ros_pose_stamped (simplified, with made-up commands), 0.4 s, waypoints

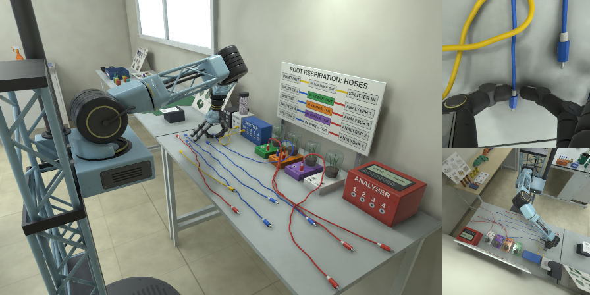R 706 481 5, -3 9 -100, -98 17 5, 11, tips 0 -19 158, 30 125 157, 0 15 160, -30 125 157. Base. Camera -23 -839 659, 46 78 -43, 86 -51 0
pose: {position: {x: 0.7064, y: 0.4808, z: 0.0046}, orientation: {x: -0.641, y: 0.766, z: 0.047, w: 0.017}}
gripper: {position: 0.0105}
thumb: {thumb_x: 0.0000, thumb_y: -0.0186, thumb_z: 0.1579}
index: {index_x: 0.0303, index_y: 0.1247, index_z: 0.1568}
middle: {middle_x: 0.0000, middle_y: 0.0152, middle_z: 0.1600}
ring: {ring_x: -0.0303, ring_y: 0.1247, ring_z: 0.1570}
base: {forward: 0.0000, left: 0.0000, turn_left: 0.000}

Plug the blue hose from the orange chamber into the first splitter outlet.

pose: {position: {x: 0.7064, y: 0.4808, z: 0.0043}, orientation: {x: -0.641, y: 0.766, z: 0.047, w: 0.016}}
gripper: {position: 0.0005}
thumb: {thumb_x: 0.0000, thumb_y: -0.0139, thumb_z: 0.1579}
index: {index_x: 0.0303, index_y: 0.1246, index_z: 0.1568}
middle: {middle_x: 0.0000, middle_y: 0.0073, middle_z: 0.1600}
ring: {ring_x: -0.0303, ring_y: 0.1248, ring_z: 0.1568}
